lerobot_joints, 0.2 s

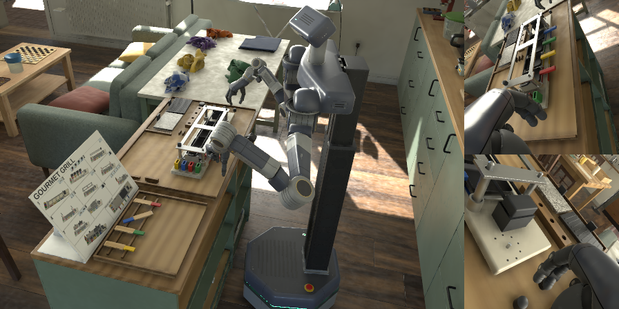R joints 88 32 -33 88 57 -97 -59, 359 -503 66, 5 2 -100, 94 33 6, 37, tips 15 21 124, 24 73 125, 6 73 125, -10 40 66, -22 39 60. L joints 82 70 -61 103 108 -101 -51, 362 308 231, -1 0 -100, -26 97 0, 66, tips 15 -6 125, 24 -88 126, 6 -87 125, -10 -40 66, -21 -39 59. Torso joints 608. Base. Camera 260 1539 1154, 4 -82 -58, -100 -7 3
{"right_j1.pos": 88.4, "right_j2.pos": 32.2, "right_j3.pos": -33.5, "right_j4.pos": 88.0, "right_j5.pos": 56.7, "right_j6.pos": -96.9, "right_j7.pos": -59.5, "right_grip.pos": 39, "right_thumb_x.pos": 15.1, "right_thumb_y.pos": 21.0, "right_thumb_z.pos": 123.8, "right_index_x.pos": 24.0, "right_index_y.pos": 73.2, "right_index_z.pos": 125.4, "right_middle_x.pos": 5.9, "right_middle_y.pos": 73.2, "right_middle_z.pos": 125.1, "right_ring_x.pos": -10.1, "right_ring_y.pos": 40.0, "right_ring_z.pos": 66.1, "right_little_x.pos": -21.6, "right_little_y.pos": 38.6, "right_little_z.pos": 59.8, "left_j1.pos": 81.9, "left_j2.pos": 70.1, "left_j3.pos": -60.5, "left_j4.pos": 102.7, "left_j5.pos": 107.8, "left_j6.pos": -101.4, "left_j7.pos": -51.0, "left_grip.pos": 69, "left_thumb_x.pos": 14.6, "left_thumb_y.pos": -6.0, "left_thumb_z.pos": 124.5, "left_index_x.pos": 23.8, "left_index_y.pos": -87.5, "left_index_z.pos": 125.7, "left_middle_x.pos": 6.1, "left_middle_y.pos": -87.4, "left_middle_z.pos": 125.4, "left_ring_x.pos": -9.8, "left_ring_y.pos": -40.1, "left_ring_z.pos": 66.1, "left_little_x.pos": -21.0, "left_little_y.pos": -38.8, "left_little_z.pos": 59.3, "t1.pos": 607.7, "forward.pos": 0.0, "left.pos": 0.0, "turn_left.pos": 0.0}

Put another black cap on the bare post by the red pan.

{"right_j1.pos": 88.4, "right_j2.pos": 32.0, "right_j3.pos": -33.5, "right_j4.pos": 88.1, "right_j5.pos": 56.6, "right_j6.pos": -96.8, "right_j7.pos": -59.5, "right_grip.pos": 37, "right_thumb_x.pos": 15.1, "right_thumb_y.pos": 22.0, "right_thumb_z.pos": 123.8, "right_index_x.pos": 24.0, "right_index_y.pos": 70.2, "right_index_z.pos": 125.4, "right_middle_x.pos": 5.9, "right_middle_y.pos": 71.2, "right_middle_z.pos": 125.1, "right_ring_x.pos": -10.3, "right_ring_y.pos": 40.7, "right_ring_z.pos": 65.3, "right_little_x.pos": -21.3, "right_little_y.pos": 38.6, "right_little_z.pos": 59.8, "left_j1.pos": 81.9, "left_j2.pos": 70.1, "left_j3.pos": -60.5, "left_j4.pos": 102.6, "left_j5.pos": 107.8, "left_j6.pos": -101.4, "left_j7.pos": -51.0, "left_grip.pos": 69, "left_thumb_x.pos": 14.8, "left_thumb_y.pos": -5.2, "left_thumb_z.pos": 124.5, "left_index_x.pos": 23.7, "left_index_y.pos": -87.7, "left_index_z.pos": 125.7, "left_middle_x.pos": 6.0, "left_middle_y.pos": -86.8, "left_middle_z.pos": 125.3, "left_ring_x.pos": -9.9, "left_ring_y.pos": -40.4, "left_ring_z.pos": 65.7, "left_little_x.pos": -20.8, "left_little_y.pos": -38.8, "left_little_z.pos": 59.3, "t1.pos": 607.7, "forward.pos": 0.1, "left.pos": 0.1, "turn_left.pos": 0.0}
